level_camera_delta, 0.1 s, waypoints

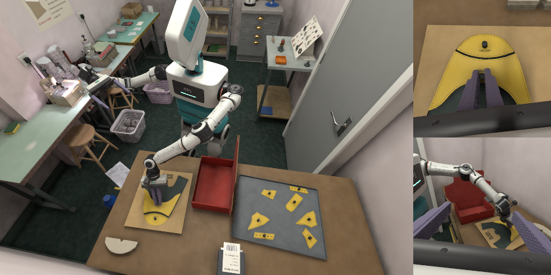R -477 650 770, 78 23 -58, -61 10 -79, 128. L -284 1035 357, 3 86 -51, -100 0 -7, 12. Base. Camera 1078, -1 79 62, 100 2 0

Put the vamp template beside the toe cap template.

R500500500 L500500500500500500488 B500500500
